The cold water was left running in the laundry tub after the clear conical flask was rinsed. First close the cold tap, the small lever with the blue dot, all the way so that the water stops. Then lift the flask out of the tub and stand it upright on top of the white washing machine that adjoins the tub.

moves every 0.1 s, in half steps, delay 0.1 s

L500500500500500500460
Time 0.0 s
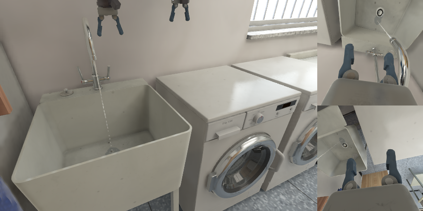C529 R524513485500600500593500538072e572427495 L449522441500600500407500462072e464408432

L498508504500500502460
L497520512500500504460
L493542525501500510460
L486566538504500516460
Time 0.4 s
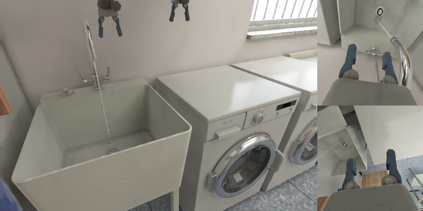C529 R524513485500600500593500538072e572427495 L449525443498600500407498462052e463411435

L479586547504500520460
L475598549505498522460
L471602550505498522465
L469602550504498520500
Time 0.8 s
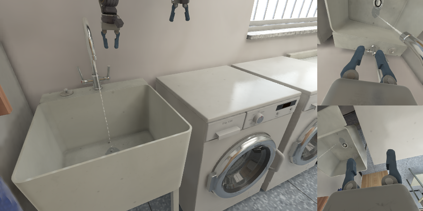C529 R524513485500600500593500538072e572427495 L445540450487599502408488461017e461425446

L468602552506500517500
L466600554504500516500
L466598556503500512500
L464594558503500510500
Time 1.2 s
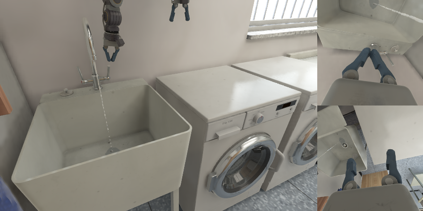C529 R524513485500600500593500538072e572427495 L440555458479598503410482461000e461438452

L466574558
L468548558
L472522558
L474506555
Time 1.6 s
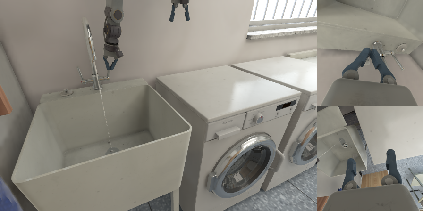C529 R524513485500600500593500538072e572427495 L434567468476597504410479461000e462455455

L478500553
L476498555
L471498566
L473502562
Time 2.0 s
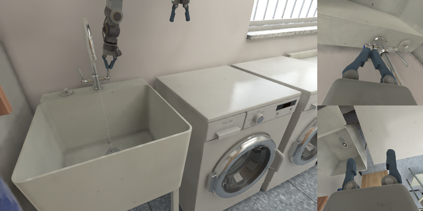C529 R524513484500600500593500538072e572427495 L431565475476597504410479461000e463456455

L481508544
hold
hold
hold
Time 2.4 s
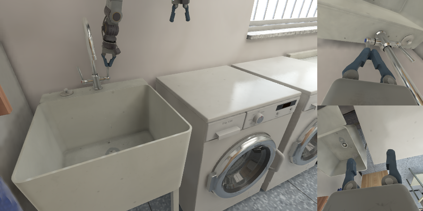C529 R524513484500600500593500538072e572427495 L430565477476597503410479461000e464457456

L489510523
hold
hold
L495510511
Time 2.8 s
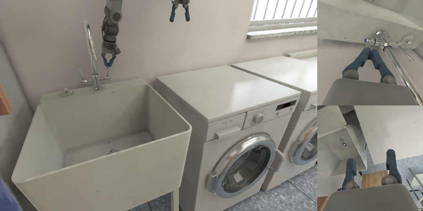C529 R524513484500600500593500538072e572427495 L430565477476597503410479461000e464457456

L503512492502500500500
L518522460493500495500
L533534422484498488540
L550544390474496481540
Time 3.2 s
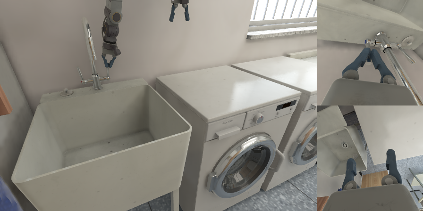C529 R524513485500600500593500538072e572427495 L432568473478598501410480461000e463458456

L555544381469494477540
L559546380465492474540
L560548378465492472540
L563548380463494472537
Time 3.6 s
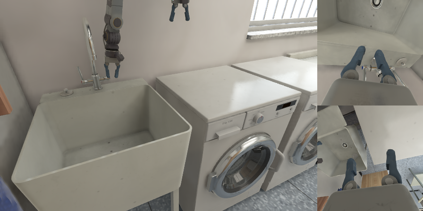C529 R524513485500600500593500538072e572427495 L440574456490598485409484461027e462461454

L565546380463494474500
L569544381465494474500
L569540381465494474500
L571536381467494474500
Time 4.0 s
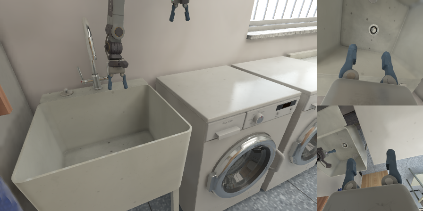C529 R524513485500600500593500538072e572427495 L452583434507593463409491460060e461471451

L569534381467494476500
L566532378469494477500
L562532376471494479500
L554534375474494481500
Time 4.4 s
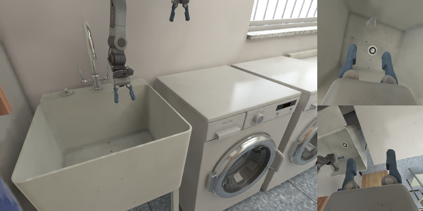C529 R524513485500600500593500538072e572427495 L463588414520583448409496458060e462482446

L546536374476496481500
L538540373480496484500
L532544372482496486500
L524548374
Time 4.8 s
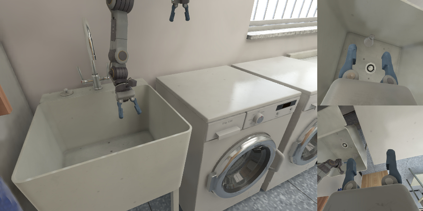C529 R524513485500600500593500538072e572427495 L470595393529573438410499456060e464494437

L521550385
L514542408498500498500
L511534434
L506520463
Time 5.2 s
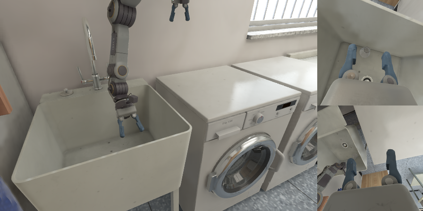C529 R524513485500600500593500538072e572427495 L473602377531570436410500456060e466502427

hold
hold
hold
hold
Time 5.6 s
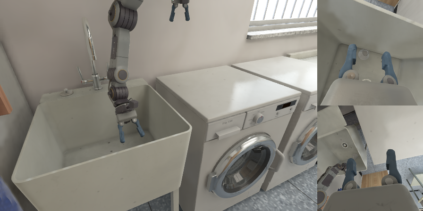C529 R524513485500600500593500538072e572427495 L473604374531570436410500456060e467505423

R500504500 L500504500
R500514500e500514500 L498514500e498512500
R500528500e500528500 L500528500e498528500
R500546500e500546500 L500546500e498544500
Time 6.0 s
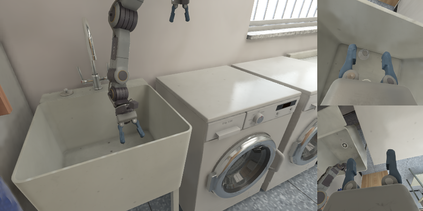C529 R524515485500600500593500538072e572429495 L473606374531570436410500456060e467507423

R500560500e498556500 L500560500e503558494
R500566500e498562500 L500566500e507564489
R500562500e498560500 L500564500e505562493
R500560500e498560500 L500560500e504560496
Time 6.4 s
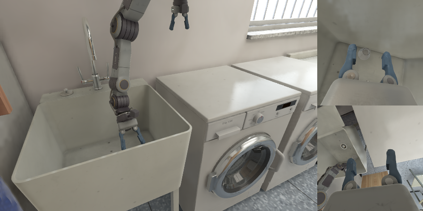C529 R524525485500600500593500538072e571439495 L473616374531570436410500456060e468516422

R500558500e500558500 L500558500e502556498
R500556500e500556500 L500556500e500554500
R500554500e500556500 L500556500e500554500
R500554500e500554500 L498554500e498554502
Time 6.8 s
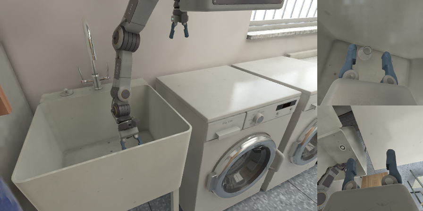C529 R524534485500600500593500538072e571448495 L473625374531570436410500456060e468526421

R500556500e500556500 L498556500e500556500
R500554500e500556500 L500554500e498554502
R500548500e502552500 L500548500e493548509
R500534500e504540498 L500534500e490536515
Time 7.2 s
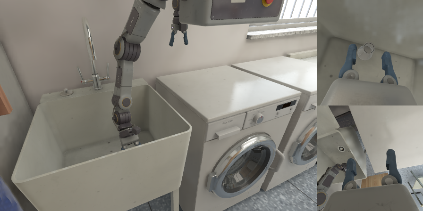C529 R524543485500600500593500538072e571457495 L473634374531570436410500456060e468535422

Le491520513
hold
hold
hold
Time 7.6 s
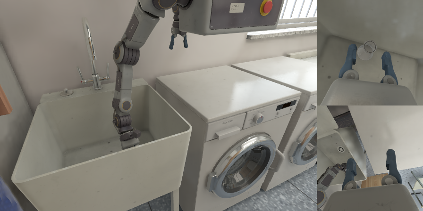C529 R524545485500600500593500538072e572460495 L473636374531570436410500456060e467537423

L505510491
L510522483
L515536472
L518544466
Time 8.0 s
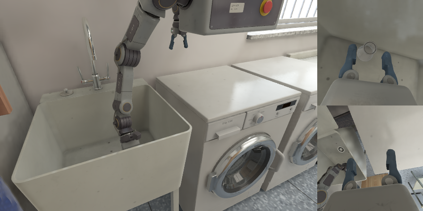C529 R524546485500600500593500538072e572460495 L474639372531570436410500456060e469540420

L518544464
L516538468
L510524479
hold
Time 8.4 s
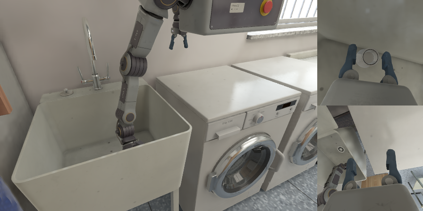C529 R524546485500600500593500538072e572460495 L477645367532570436410500456060e474545411

hold
L500502500502500500460
L500502500502500500460
L500500500500500500460
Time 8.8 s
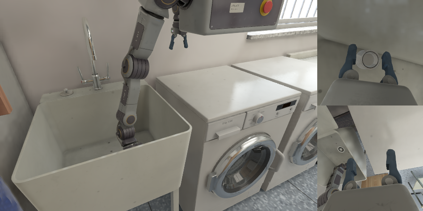C529 R524546485500600500593500538072e572460495 L477646366531571436410500456055e476546407

L500500500500500500460
L500500500500500500460
L500500500500500500462
hold
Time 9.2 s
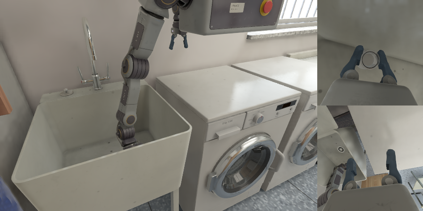C529 R524546485500600500593500538072e572460495 L477646366531571436410500456031e476546407

hold
hold
hold
hold
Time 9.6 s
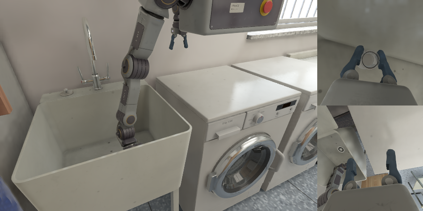C529 R524546485500600500593500538072e572460495 L477646366531571436410500456029e476546407

hold
R515500506 L501486508
R534500512 L504468518
R557500524 L510438537
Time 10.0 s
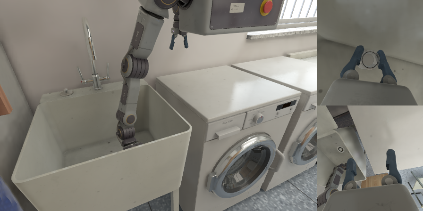C529 R525546485500600500593500538072e572460495 L477645367531571437410500456029e476546408

R576500532 L516412554
R587500536 L520390566
R593500538 L523380574
R595500537 L521376576
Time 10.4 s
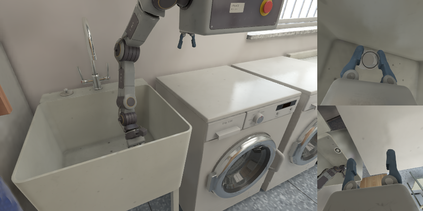C529 R537546490500600500593500538072e582458500 L479631376531571437410500456029e467535428

R595500537 L519374574
R595500537e592498516 L515376575
R593500538e594502511 L512376573
R593500538 L510376573
